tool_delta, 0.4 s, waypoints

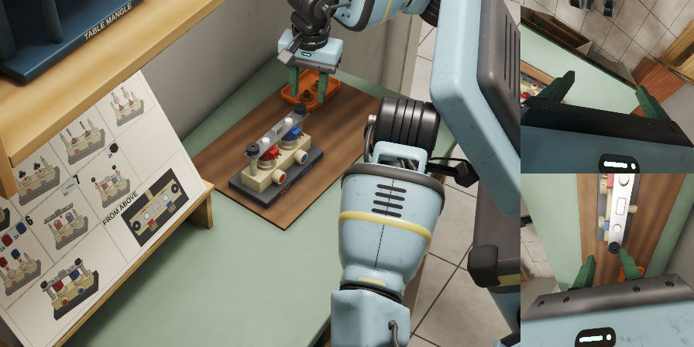R 86 932 1142, 0 100 -1, -94 0 35, 43. L 169 809 670, 0 100 0, -26 0 -97, 110. Base. Camera 1110, 0 71 70, 100 1 0

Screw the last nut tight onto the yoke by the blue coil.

R505454478501499468562 L500500500 B500500501
